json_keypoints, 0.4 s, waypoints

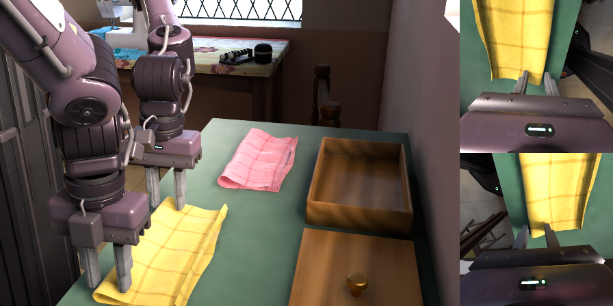R 231 -278 23, 0 0 -100, 100 1 0, 33. L 230 -68 23, 0 0 -100, -100 -1 0, 33. Base. Camera 514 -738 428, -23 88 -41, 97 25 -1
{"right": {"points": [230.6, -277.7, 143.5, 204.2, -278.0, 23.4, 257.3, -277.4, 23.5]}, "left": {"points": [230.4, -67.9, 143.2, 203.9, -67.8, 23.3, 256.7, -67.3, 23.2]}, "base": [0.0, 0.0, 0.000]}

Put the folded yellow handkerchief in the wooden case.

{"right": {"points": [231.0, -281.8, 130.3, 210.0, -281.5, 10.3, 252.1, -281.4, 10.4]}, "left": {"points": [231.3, -67.2, 129.4, 210.2, -66.7, 9.4, 252.0, -66.5, 9.3]}}
